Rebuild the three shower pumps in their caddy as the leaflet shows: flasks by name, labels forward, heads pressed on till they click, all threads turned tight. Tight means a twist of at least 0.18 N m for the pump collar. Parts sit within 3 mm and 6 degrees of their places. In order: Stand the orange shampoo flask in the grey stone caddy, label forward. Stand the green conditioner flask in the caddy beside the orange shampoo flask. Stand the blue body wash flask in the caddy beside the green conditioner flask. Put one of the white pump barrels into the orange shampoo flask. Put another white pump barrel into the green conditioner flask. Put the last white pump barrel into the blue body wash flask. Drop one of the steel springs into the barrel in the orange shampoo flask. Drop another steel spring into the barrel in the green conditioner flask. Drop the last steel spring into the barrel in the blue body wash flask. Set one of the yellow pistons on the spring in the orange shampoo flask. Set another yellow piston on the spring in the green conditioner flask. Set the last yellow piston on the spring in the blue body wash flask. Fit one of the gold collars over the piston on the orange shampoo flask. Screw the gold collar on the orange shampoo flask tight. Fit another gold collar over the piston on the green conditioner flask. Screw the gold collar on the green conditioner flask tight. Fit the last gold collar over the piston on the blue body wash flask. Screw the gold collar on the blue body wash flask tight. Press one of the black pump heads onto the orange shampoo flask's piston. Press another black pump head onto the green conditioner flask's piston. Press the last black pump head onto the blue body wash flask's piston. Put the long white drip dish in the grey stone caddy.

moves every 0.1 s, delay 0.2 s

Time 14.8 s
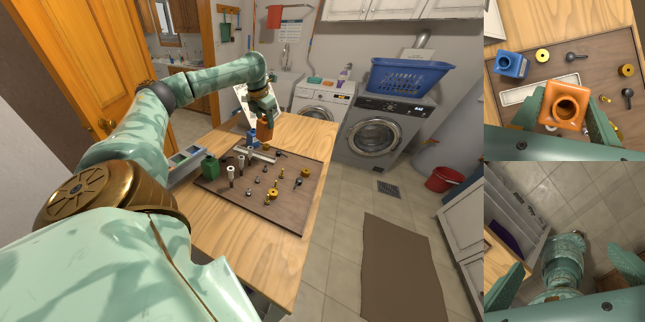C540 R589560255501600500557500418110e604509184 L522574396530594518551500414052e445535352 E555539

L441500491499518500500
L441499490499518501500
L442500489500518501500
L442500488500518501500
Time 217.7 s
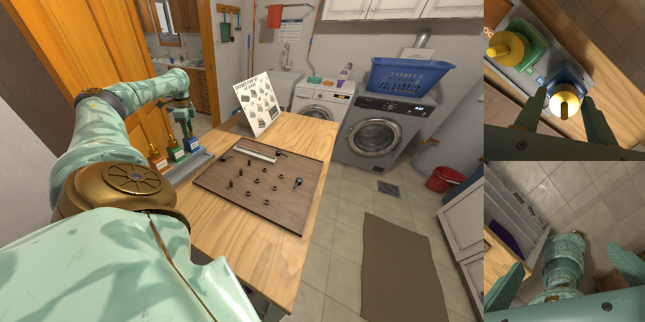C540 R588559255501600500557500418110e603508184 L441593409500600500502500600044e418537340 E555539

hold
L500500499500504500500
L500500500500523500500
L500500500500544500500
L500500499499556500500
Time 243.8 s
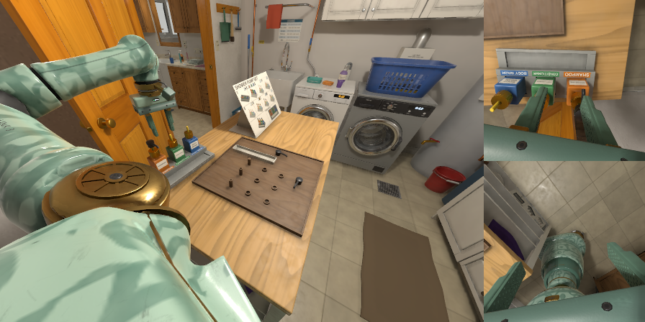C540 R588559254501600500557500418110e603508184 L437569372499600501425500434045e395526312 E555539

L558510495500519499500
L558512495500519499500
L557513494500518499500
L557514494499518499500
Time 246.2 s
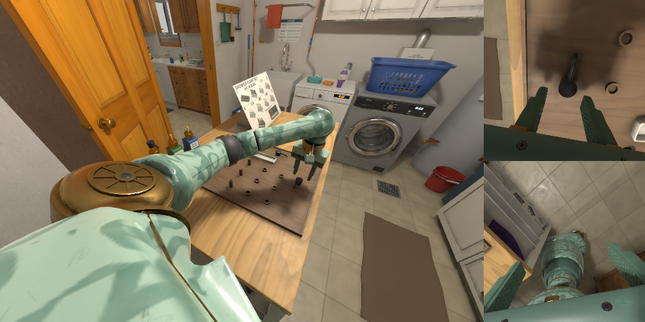C540 R588559255501600500557500418110e603508184 L558610360500600500421500561045e488569345 E555539

L496504498
L493510496500500501500
L494516497
L498518499
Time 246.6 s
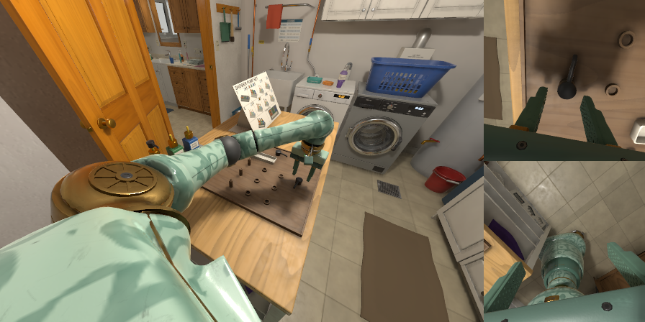C540 R588559255501600500557500418110e603508184 L557612359500600500421500561045e487570346 E555539

L499513499
hold
hold
L500499500500501500460
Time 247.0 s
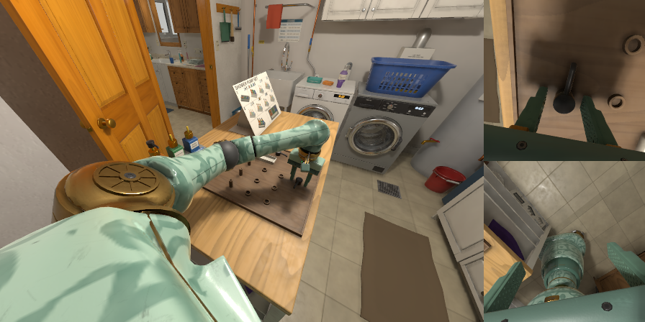C540 R588559255501600500557500418110e603508184 L556617359500600500421500561045e486573345 E555539

L500500500500501500460
L500500500500500500460
L499500499500500500490
L499500499500500500490
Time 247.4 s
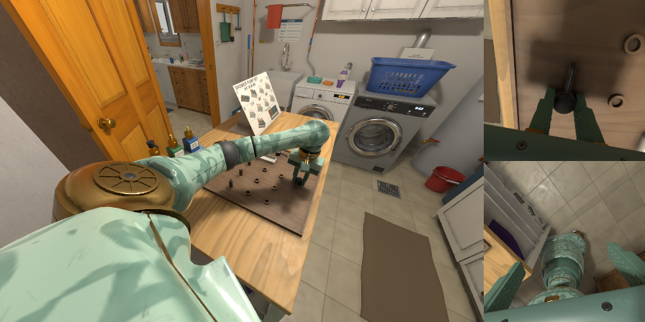C540 R588559255501600500557500418110e603508184 L556617359500600500421500562025e486573345 E555539

L500500500500500500490
L500500500
hold
hold
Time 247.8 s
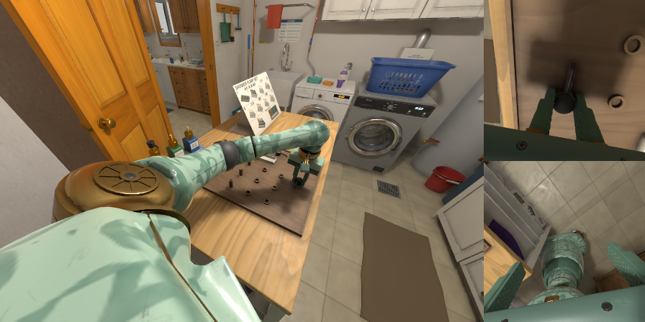C540 R588559255501600500557500418110e603508184 L556617359500600500421500562025e486573345 E555539

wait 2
L498488500
L495475501500498499500
L485465503500494499500
L472463506500489500500
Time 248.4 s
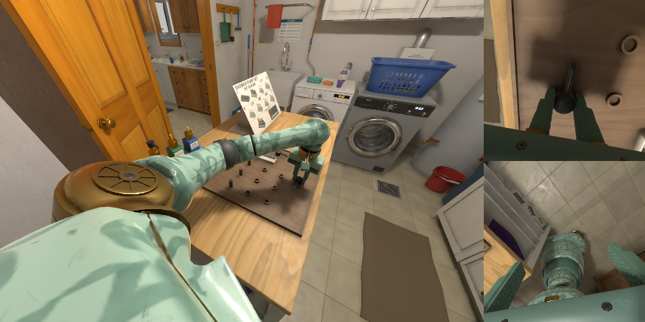C540 R588559255501600500557500418110e603508184 L556614359500600500421500562025e486572345 E555539

L461465509499485500500
L455469510499483500500
L451473511499482500500
L449475511499481501500
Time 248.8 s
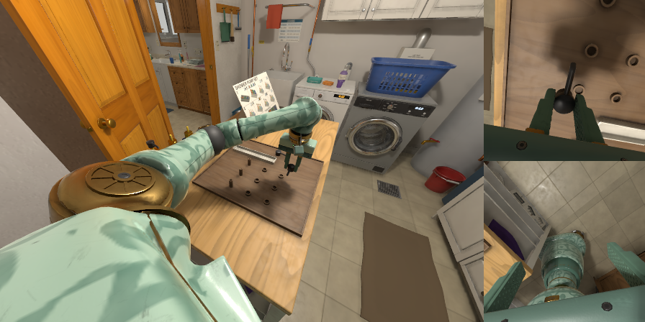C540 R588559255501600500557500418110e603508184 L544600362501600500412501548025e476564350 E555539

L449478512499480501500
L449480512500480501500
L448481512500480500500
L448481511499481500500
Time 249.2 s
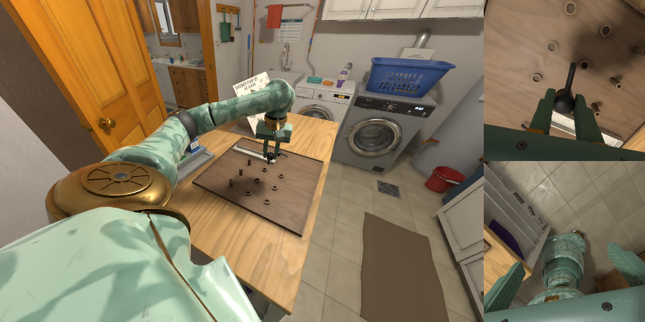C540 R588559255501600500557500418110e603508184 L524591367500600500403500523025e457554353 E555539

L448482511499481500500
L449482512500480500500
L449483512500480501500
L449483512500481501500
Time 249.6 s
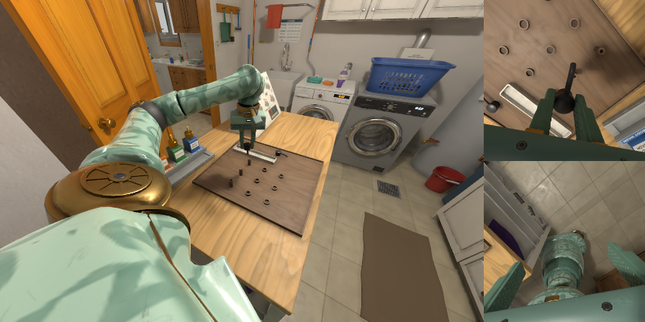C540 R588559255501600500557500418110e603508184 L502583372501600500400501495025e437546350 E555539

L448483511500481500500
L449483511500481500500
L449483511500480500500
L450485512500481501500
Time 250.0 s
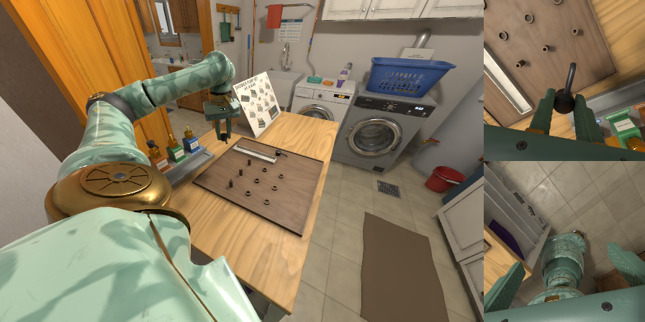C540 R588559255501600500557500418110e603508184 L481576377501600500405501468025e422539342 E555539

L449486512500481500500
L449488511500481500500
L449490511500481500500e483492481
L450494511500481501500e487496485
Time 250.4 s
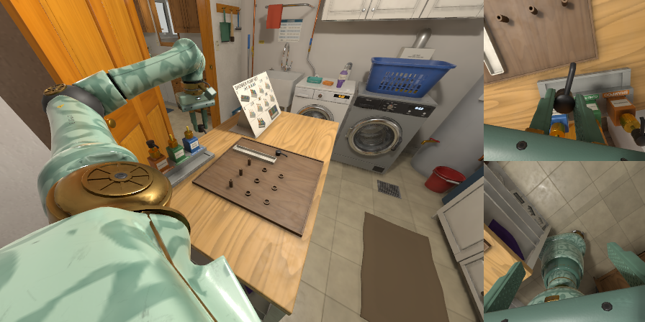C540 R588559255501600500557500418110e603508184 L461570382501600500418501443025e411533333 E555539

L453502511500482501500
L457509510500484501500
L469515506500489500500
L482517503500493500500
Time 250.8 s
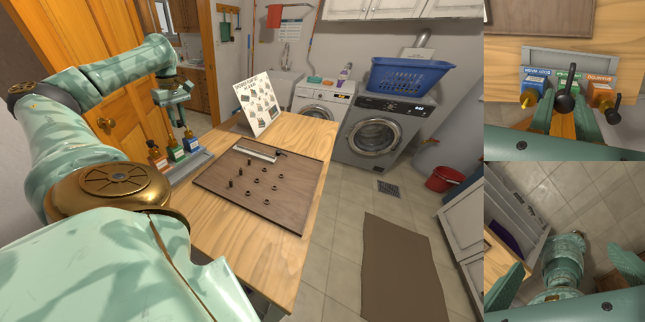C540 R588558254501600500557500418110e603508184 L441569387500600500436500423025e404530326 E555539

L492515502
L497510501
hold
L500501499
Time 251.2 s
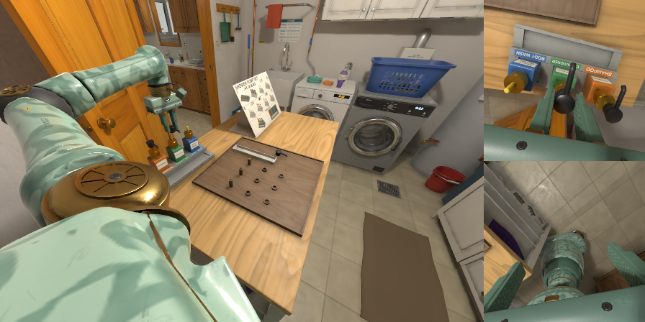C540 R588559254501600500557500418110e603508184 L434576388501600499443500418025e402531324 E555539

hold
hold
L496501502
L491503505500501500500
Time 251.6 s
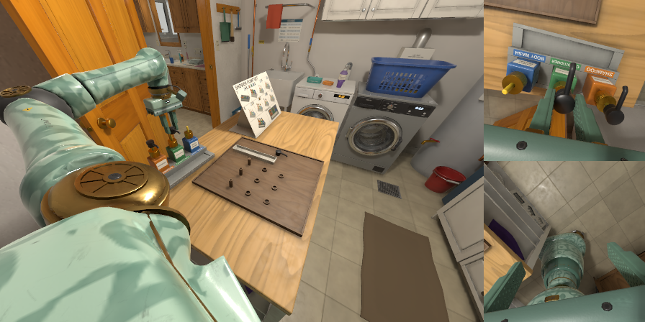C540 R588559254501600500557500418110e603508184 L433576388500600500443500418025e402531324 E555539

L489504507500502500500
L489505506501502501500
L493506503
L497508501
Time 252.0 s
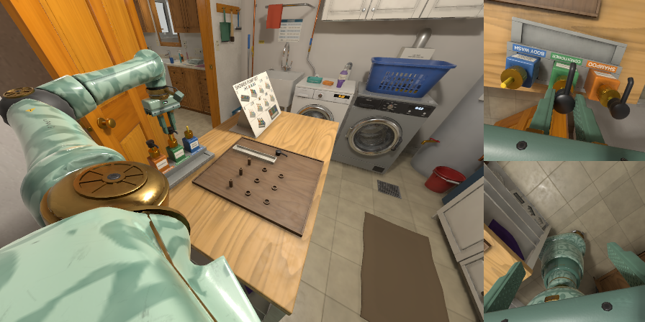C540 R588559254501600500557500418110e603508184 L430578391501600499441500419025e402532324 E555539

L500510500
L500510500
L500507500
hold
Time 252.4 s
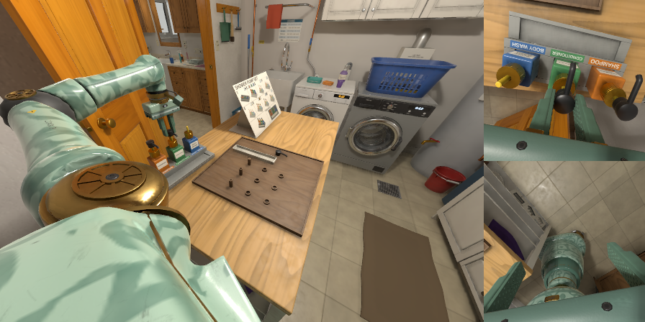C540 R588559254501600500557500418110e603508184 L429581391500600500441500419025e402533324 E555539

L500505500
hold
L499505500
L498508501
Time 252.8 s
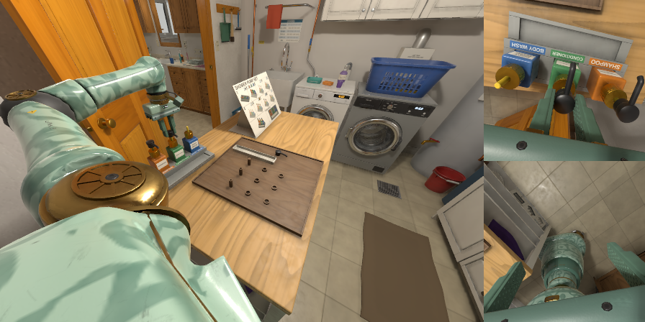C540 R588559255501600501557500418110e603508184 L429582391500600501441501419025e402533324 E555539

L498511501
L498513501
L498512501
L498512501
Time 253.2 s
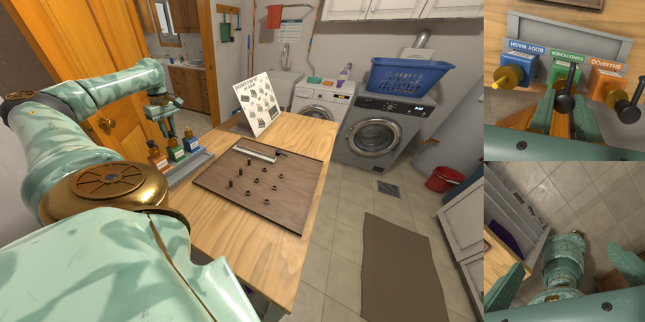C540 R588559255501600501557500418110e603508184 L429583392500600501441501419025e402534324 E555539

hold
hold
hold
L499505501e501505503
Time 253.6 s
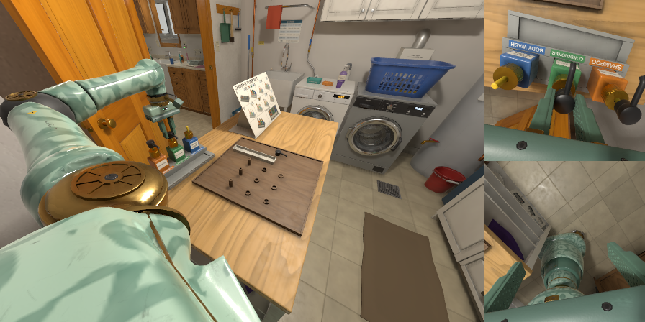C540 R588559255501600501557500418110e603508184 L428583392500600501441501419025e401534324 E555539

L501498500498500500500
L501493501
L500489500
L499490499
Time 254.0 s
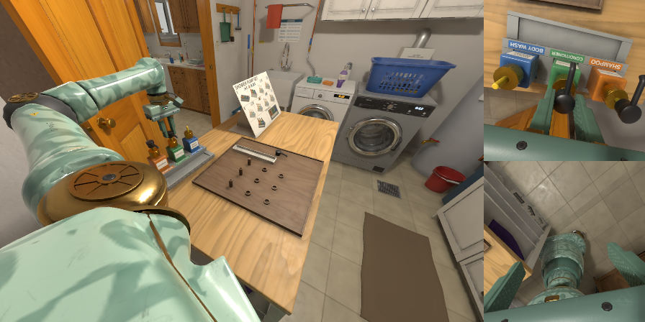C540 R588559254501600500557500418110e603508183 L429582391500600500441500419025e402534324 E555539

hold
hold
hold
hold
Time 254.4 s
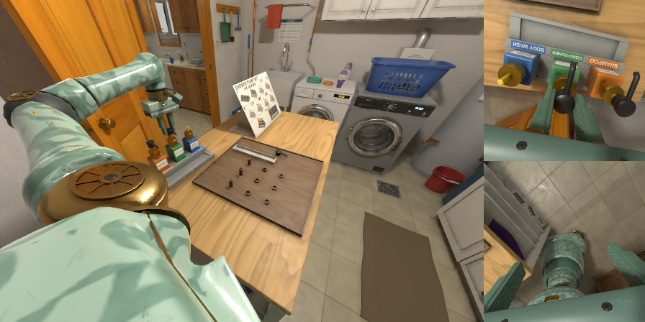C540 R588559254501600500557500418110e603508184 L429579391500600500441500419025e402534324 E555539

L500503499500500501500
L501507499
L502506499
hold
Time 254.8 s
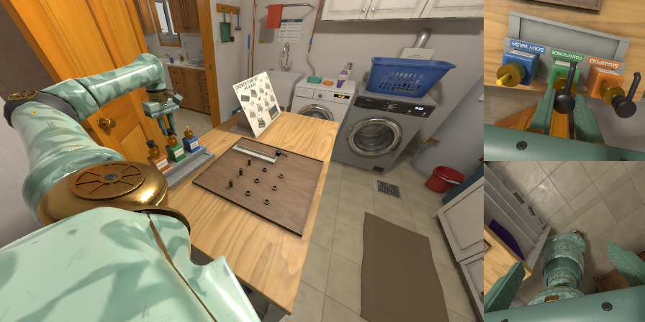C540 R588559254501600500557500418110e603508184 L429581391499600499441499419025e402534324 E555539

L500502499
L500504499
hold
hold
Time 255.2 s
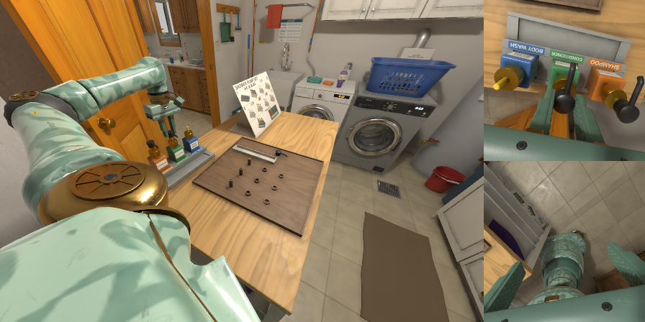C540 R588559254501600500557500418110e603508184 L429582391499600499441499419025e402534324 E555539

hold
L500501500500500500514
hold
hold
hold
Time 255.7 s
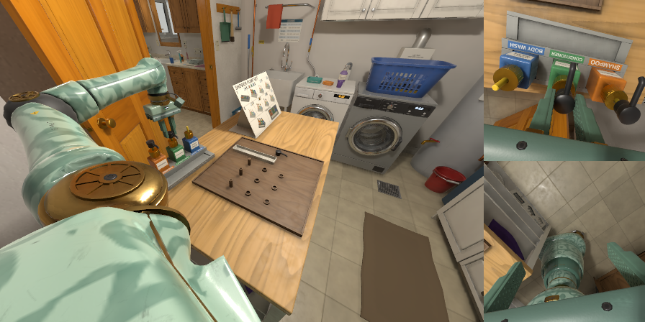C540 R588559254501600500557500418110e603508184 L429583391499600500441499419034e402534324 E555539

L500497499
L500487499
L501475500
L504468503500498500500
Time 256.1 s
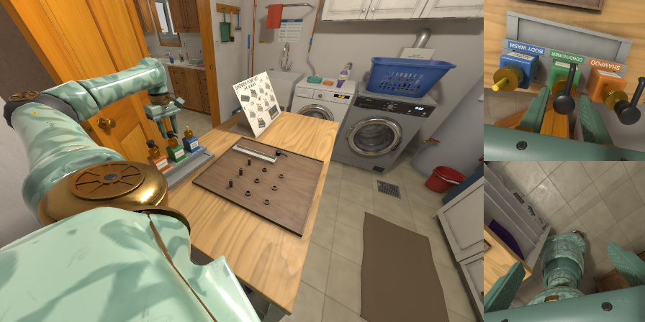C540 R588559254501600500557500418110e603508184 L429582391499600500441499419039e402534324 E555539

L509469506500496500500
L520478514501492500500
L530489521501488500506
L539502526500485500500e532514533
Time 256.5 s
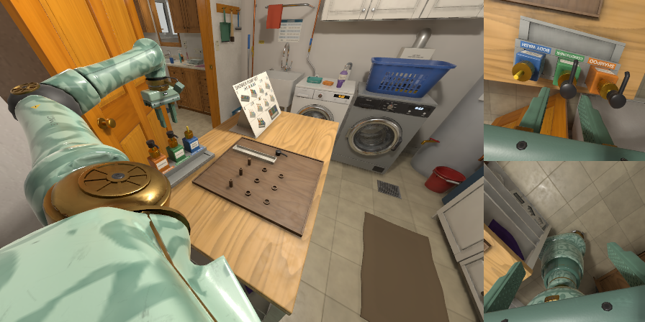C540 R588559255501600500557500418110e603508184 L432570393499600500444499417039e405531327 E555539

L543511529500484500500e537523533
L544517530501483500500
L542521529501483500500
L540525527501484500500
